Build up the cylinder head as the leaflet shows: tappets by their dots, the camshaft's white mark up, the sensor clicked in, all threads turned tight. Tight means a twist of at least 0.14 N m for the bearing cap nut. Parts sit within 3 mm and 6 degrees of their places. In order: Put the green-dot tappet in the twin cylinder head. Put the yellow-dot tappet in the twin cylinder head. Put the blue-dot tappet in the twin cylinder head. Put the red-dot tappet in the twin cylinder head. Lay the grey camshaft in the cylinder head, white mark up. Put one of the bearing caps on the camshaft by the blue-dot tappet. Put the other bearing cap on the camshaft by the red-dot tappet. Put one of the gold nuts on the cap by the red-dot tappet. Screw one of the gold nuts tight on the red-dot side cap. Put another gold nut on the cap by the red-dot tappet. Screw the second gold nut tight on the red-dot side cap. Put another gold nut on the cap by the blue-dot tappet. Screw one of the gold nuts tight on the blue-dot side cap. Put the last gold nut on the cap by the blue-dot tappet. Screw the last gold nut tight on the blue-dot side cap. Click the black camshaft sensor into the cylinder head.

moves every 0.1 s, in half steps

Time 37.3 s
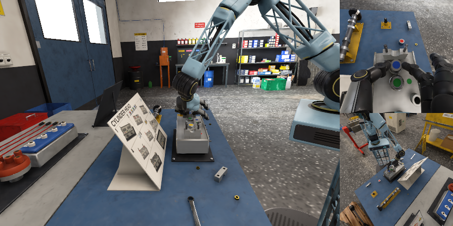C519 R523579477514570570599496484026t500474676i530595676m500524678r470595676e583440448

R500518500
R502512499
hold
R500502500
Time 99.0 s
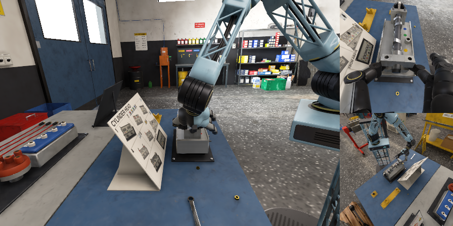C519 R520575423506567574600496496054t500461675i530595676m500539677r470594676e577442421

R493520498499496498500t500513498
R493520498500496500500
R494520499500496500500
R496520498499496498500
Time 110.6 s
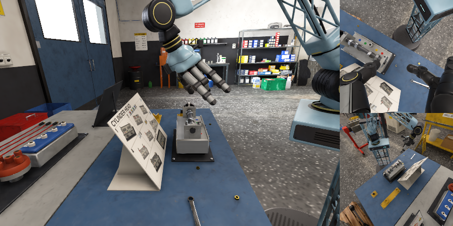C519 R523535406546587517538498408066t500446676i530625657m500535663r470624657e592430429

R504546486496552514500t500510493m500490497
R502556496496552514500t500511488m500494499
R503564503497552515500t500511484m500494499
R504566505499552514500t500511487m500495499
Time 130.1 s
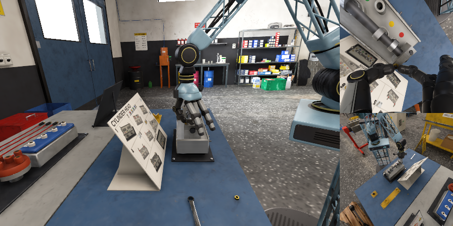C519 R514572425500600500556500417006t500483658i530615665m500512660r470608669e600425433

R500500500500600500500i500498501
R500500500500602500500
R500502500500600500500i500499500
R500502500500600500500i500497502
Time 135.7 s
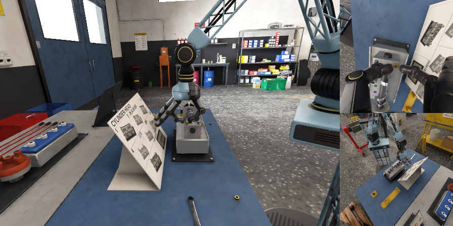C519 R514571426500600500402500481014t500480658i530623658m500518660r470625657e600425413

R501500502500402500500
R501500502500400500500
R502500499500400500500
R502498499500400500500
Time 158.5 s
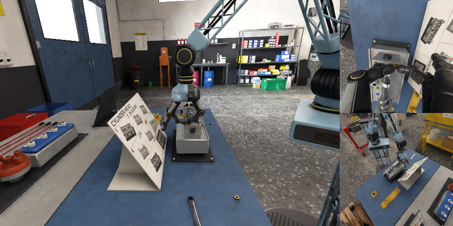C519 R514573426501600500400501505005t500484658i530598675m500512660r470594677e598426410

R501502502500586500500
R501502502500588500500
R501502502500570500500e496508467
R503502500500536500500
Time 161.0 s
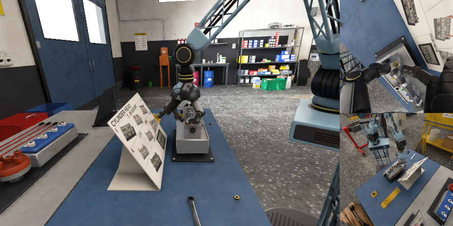C519 R514571426500600500421501561024t500475658i530624657m500523660r470624657e599427403

R500496500
hold
hold
hold
R502494499
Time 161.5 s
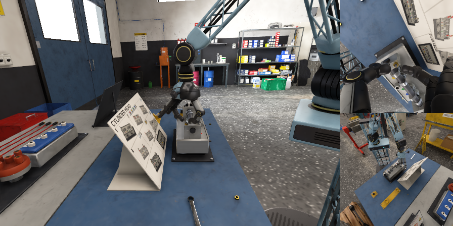C519 R514571426501600500421501561024t500475658i530624657m500523660r470624657e599426403

R502488499
R505484491500490500500
R512486477500476500500
R526502453500450500500
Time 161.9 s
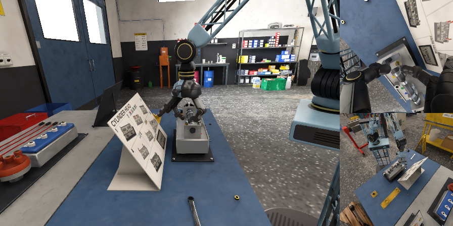C519 R515568424501600500417501555024t500475658i530624657m500523660r470624657e602425404

R540522432501426502500
R549544414501406502500
R556556404500394500500
R559562398499388498500
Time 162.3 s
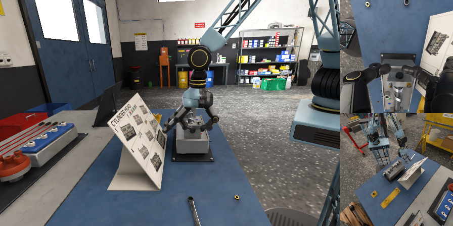C519 R525576408500600500400500496024t500475658i530624657m500523660r470624657e605423404

R559562395500388500500
R561562394500388500500e486510483
R561564394500388500500e481514479
R559564395499388498500e474520480
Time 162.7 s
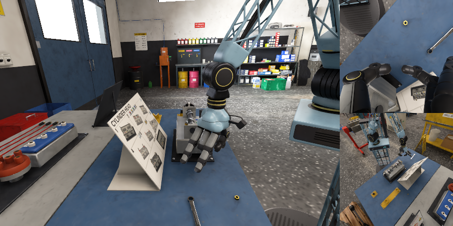C519 R537589387500600501433501425024t500475658i530624657m500523660r470624657e602425401

R556562401499390498500e470524478
R552560409499400498500
R546556420497414500500
R533548445497440500500
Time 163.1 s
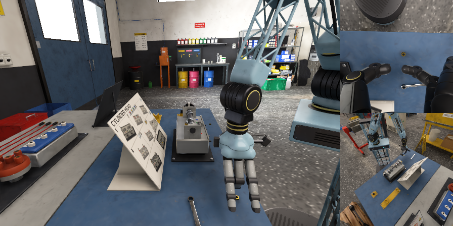C519 R548601368501600501499501400024t500475658i530624657m500523660r470624657e596430396

R519536469498466501500
R507520487500486500500
R503510495
hold
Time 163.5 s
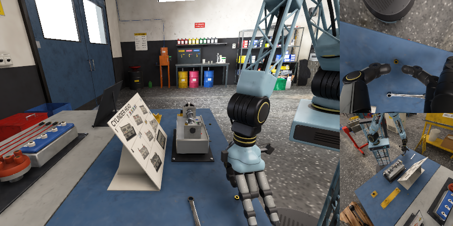C519 R550606363501600501516501401024t500475658i530624657m500523660r470624657e592433393

hold
hold
R498506501
R500514500498502501500
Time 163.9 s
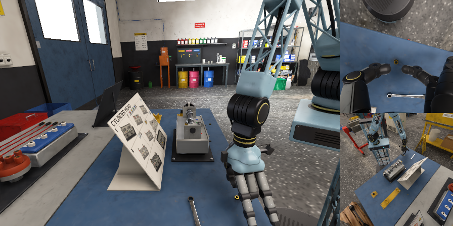C519 R550607364501600501515500401024t500475658i530624657m500523660r470624657e592434393

R501524502
R501530502500502500500
R500530500
R500524500
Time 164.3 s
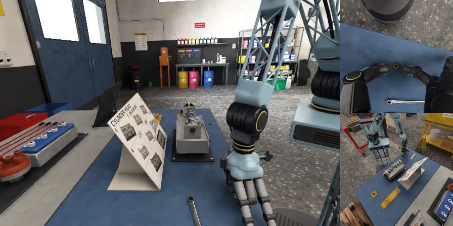C519 R550613364501600500514500401024t500475658i530624657m500523660r470624657e588437391

R501514502
R500506500
hold
hold
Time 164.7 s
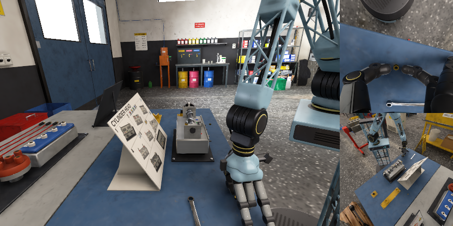C519 R550614364500600500514500401024t500475658i530624657m500523660r470624657e587438390

hold
Rt500504500m500497500
Rt500505500m500495500
hold
Rt500504500m500495500
Rt500503500m500495500
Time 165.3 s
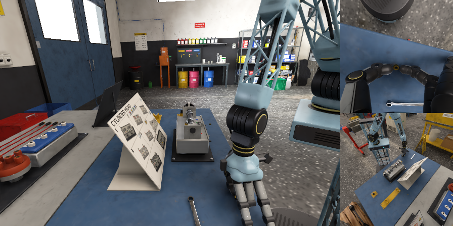C519 R550614364500600500514500401015t500480658i530624657m500518660r470624657e587438390

Rt500503500m500495500
Rt500504499m500495500
Rt500504499m500495500
Rt500500499m500499499
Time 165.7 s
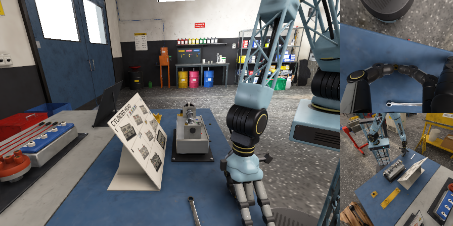C519 R550614364500600500514500401007t500483658i530624657m500513661r470624657e587438390

Rt500501498i500498501m500497497r500498501
Ri500494505m500496497r500494505
Rt500503499i500492506m500495498r500492506
Ri500492506m500496499r500492506
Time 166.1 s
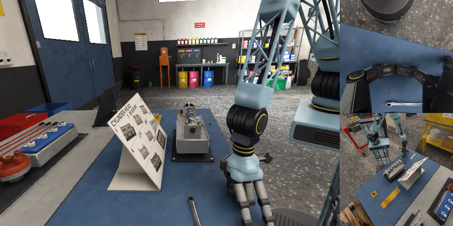C519 R550614363500600500514500401006t500483657i530619662m500512659r470619662e587438390

R501498502i500492506r500492506
R501492502i500492506r500492506
R500484503t500503499i500492505m500496498r500492505
R498468510500494500500i500492505r500492505
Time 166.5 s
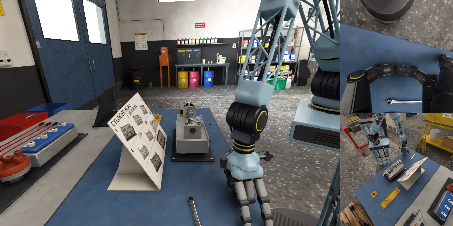C519 R550612364500600500514500401006t500483658i530610668m500512659r470610668e588437391

R495450517500486500500i500492505r500492505
R490426529500478500500i500492504m500495498r500492504
R486406537500468500500
R482390548500460500500i500496502r500496502e566444575
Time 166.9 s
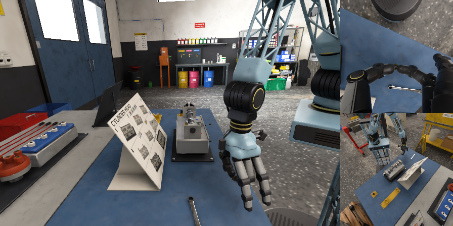C519 R548596370500600500532500405006t500483658i530601673m500512660r470601673e596429402

R482384553500456500500
R480382555500454500500
R478388559502454499500
R474404570502454499500
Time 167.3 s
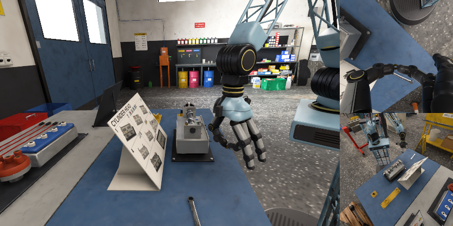C519 R544573381500600500561500421006t500483658i530601673m500512660r470600673e612419416

R471428582502454499500
R464456599500454497500
R460478612500454497500
R456494620500454500500
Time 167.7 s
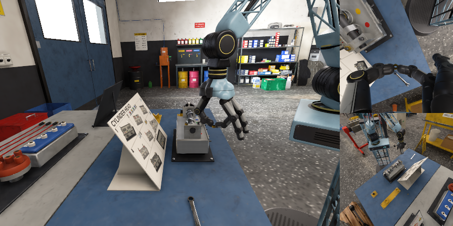C519 R536564401501600499583499445006t500483658i530600673m500512660r470600673e617416426

R454500622501456502500
R461504611501460502500e480512542
R468508590500468500500e481512534
R479512560502478499500e482512525
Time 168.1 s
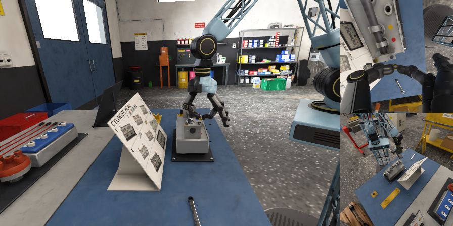C519 R529566422501600499595499469006t500483658i530600673m500512660r470600673e614418436

R488514533503488500500
R494510512
R500506503
hold
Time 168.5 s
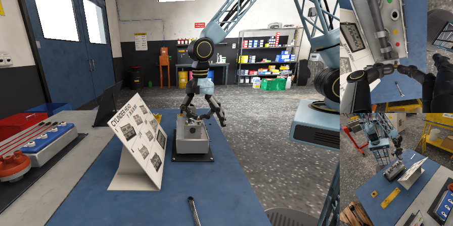C519 R528567425501600500596499472006t500483658i530600673m500512660r470600673e612420438

hold
hold
R500504500
R500508500
R500512500
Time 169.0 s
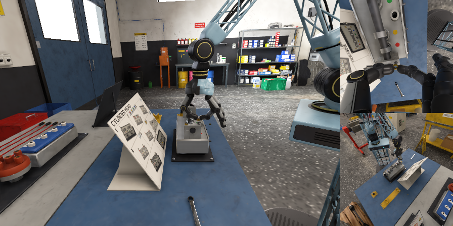C519 R528568425501600500596499472006t500483658i530600673m500512660r470600673e611420438

R500514500
R501516502
R501514502
R500508500
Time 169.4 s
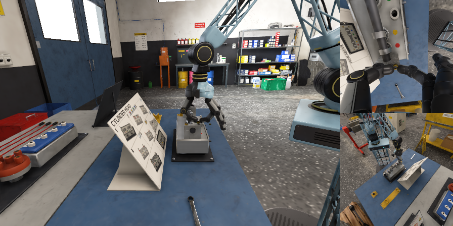C519 R528571425501600500596499472006t500483658i530600673m500512660r470600673e609421438

R500504500
hold
hold
R500502500500538500500
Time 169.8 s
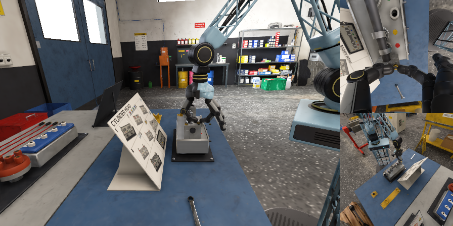C519 R528572425501600500595500470006t500483658i530600673m500512660r470600673e609421438

R499502498500576500500
R499502498500596500500i500501499m500496498r500501499
R499502498500598500500i500502499r500502499
R499502498500600500500i500503499r500503499
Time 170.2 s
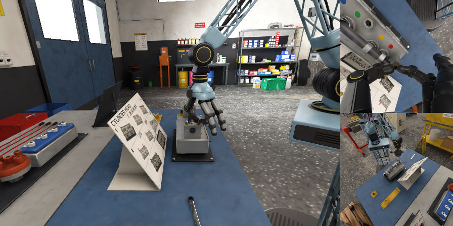C519 R528572425501600500557500418006t500483658i530602673m500512660r470602673e609420434

R499502498500600500500i500503499r500503499
R499502498500598500500e498498466
R497502500500598500500
R497502500500598500500
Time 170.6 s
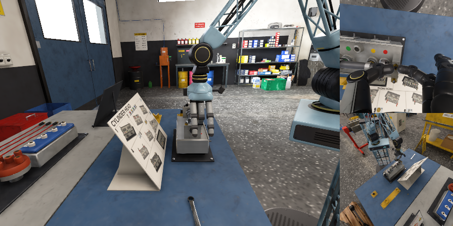C519 R527572425501600500491500400006t500483658i530604672m500512660r470604672e608420427

R498502501500598500500
R498502501500598500500
R498502501500598500500
R498502501500598500500t500502499i500501499r500501499
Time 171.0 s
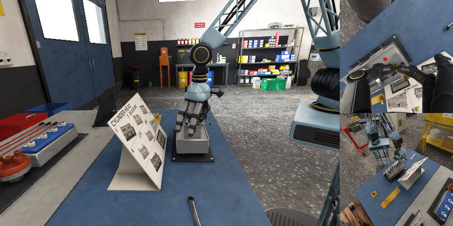C519 R527572425501600500430500429006t500483658i530604672m500512660r470604672e608420422

R498502501500598500500e496502467
R498502501500598500500
R498502501500598500500
R500502503500598500500
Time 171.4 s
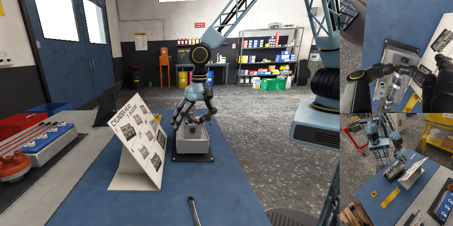C519 R527572425501600500401500490006t500483658i530605671m500512660r470605671e608420416

R500502503500598500500
R500502503500600500500
R501502502500602500500
R501502502500602500500e497504461
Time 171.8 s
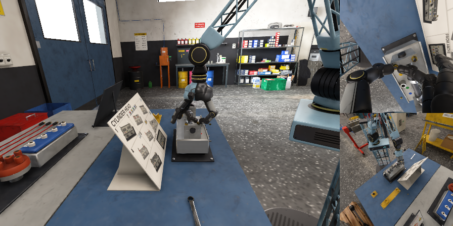C519 R527572425500600500418501557006t500483658i530605671m500512660r470605671e607421411

R501502502500602500500
R501502502500602500500
R501502502500602500500
R501502502502602499500
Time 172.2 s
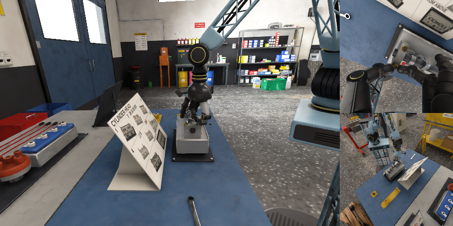C519 R527572426500600499475501597006t500483658i530605671m500512660r470605671e607422404

R503502500502602499500
R503502500500602500500
R503502500500602500500e496512454
R502502499500600500500
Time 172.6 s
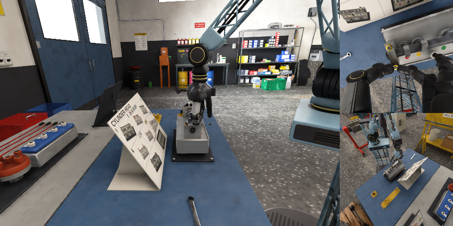C519 R527572426500600500545500589006t500482658i530605671m500512660r470605671e607424396

R502502499500600500500
R502502499500602500500
R502502499500604500500
R502502499502606499500e491526438
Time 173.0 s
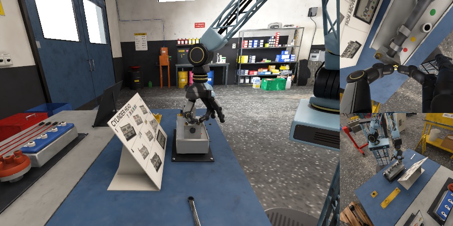C519 R528572426500600500593500537006t500483658i530605671m500512660r470605671e606427387

R500502500499606498500
R500502500500606500500
R500502500500584500500
R500500500502544499500
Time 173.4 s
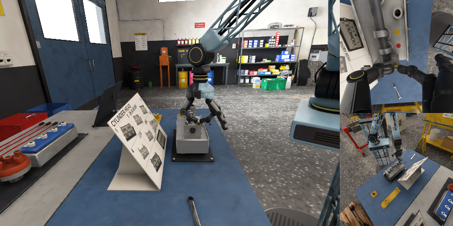C519 R528572425500600500596500474006t500483658i530605671m500512660r470605671e605432376

hold
hold
hold
R501496502500496500500t500501499m500498499
R500492503498486501500t500499500m500499500
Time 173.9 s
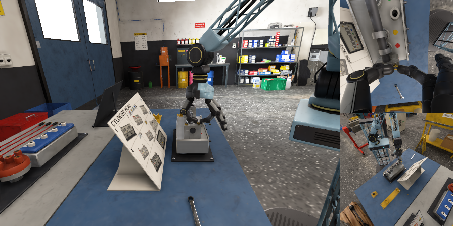C519 R528572425501600500596500473006t500483658i530605671m500512660r470605671e604432375

R498492501498454501500m500501500
R499494498500420500500
R499498498500400500500t500497500i500506496m500505500r500506496
R500500500500394500500i500512492r500512492e506480549
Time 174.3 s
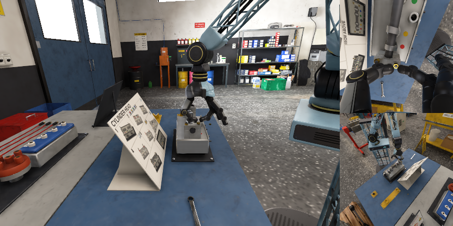C519 R527571425500600500598500521008t500482658i530606670m500513660r470606670e606428383

R501500502500396500500t500498500i500515490m500504500r500515490
R500500500500398500500i500513491r500513491
R500498500500400500500i500509493r500509493
R500498503500400500500
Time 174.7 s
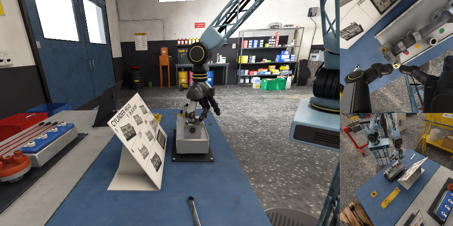C519 R527571425501600500559499581014t500480658i530622659m500517660r470622659e607425392

R500500500500400500500
R500500500500400500500
R500500500498400501500i500501499r500501499
R500498503498402501500
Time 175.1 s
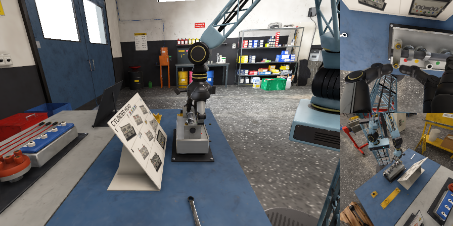C519 R527571425500600500491500600014t500480658i530624657m500517660r470624657e608422401

R500500503500402500500t500501500e501494530
R500500500500400500500
R500500497500400500500
R498500501500402500500
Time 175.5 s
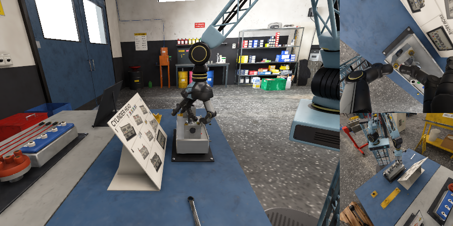C519 R527571425500600500428500569013t500480658i530625657m500517660r470625657e608421408

R498500501500404500500
R499500498500404500500
R502498499500404500500
R500498500500406500500
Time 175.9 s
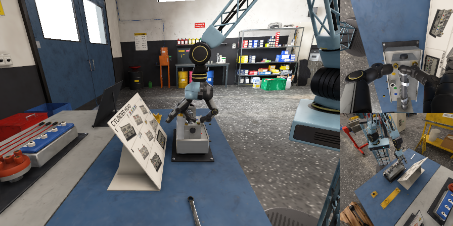C519 R527571425500600500400500507013t500481658i530625657m500517660r470625657e609420414

R500500500500406500500e499498521
R500500500500404500500
R502500499500404500500
R500500500500404500500
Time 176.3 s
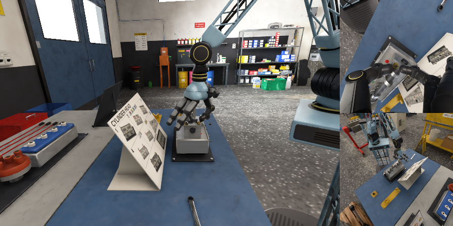C519 R527571425500600500418500443013t500481658i530625657m500517660r470625657e609420419

R500500500499404498500
R502500499499404498500
R502500499500404500500
R502500499500406500500e502502519
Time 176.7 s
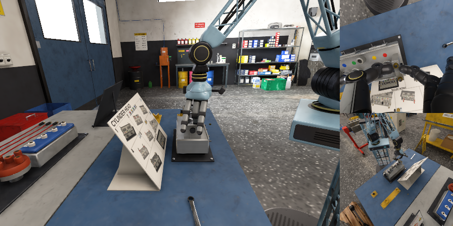C519 R527571425501600500473500404013t500481658i530625657m500517660r470625657e609420425

R500500500500406500500
R501500502500404500500
R501500502500404500500
R501500502500404500500
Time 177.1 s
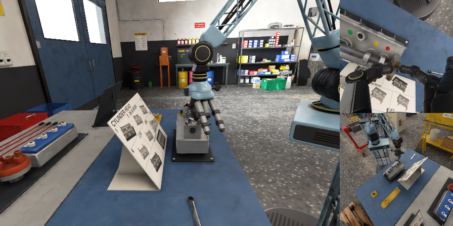C519 R527571425501600500540500408013t500481658i530625657m500517660r470625657e609420430

R500500500500404500500
R500504500500402500500
R503506500500402500500
R503508500500422500500e496504521
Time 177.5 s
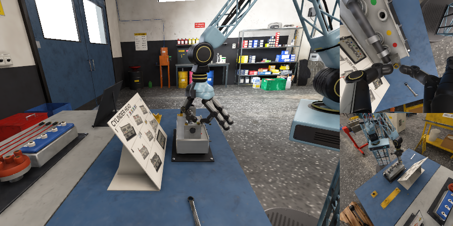C519 R527571425501600500590500455013t500481658i530625657m500517660r470625657e609421437

R500504500498460501500e498502507
hold
hold
hold
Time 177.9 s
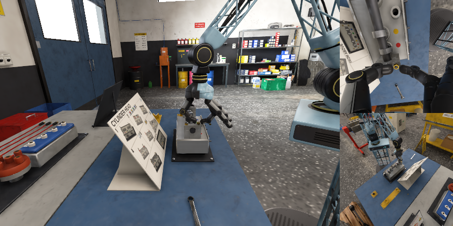C519 R527572425500600500596500472013t500481658i530625657m500517660r470625657e608421437

Rt500503500m500497500
Rt500505500m500495500
hold
Rt500504500m500495500
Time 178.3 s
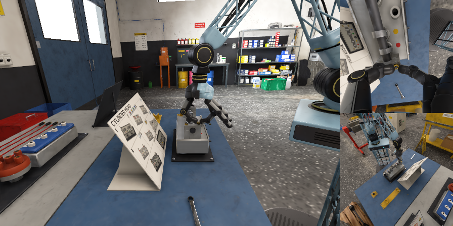C519 R527572425500600500596500472006t500484658i530625657m500514660r470625657e609421437

Rt500499500m500499500
Rt500501499i500496503m500496498r500496503
R500500500500520500500t500501498i500493506r500493506
R500500500500556500500t500502499i500493506m500495498r500493506
R500500500500586500500i500492506m500496498r500492506
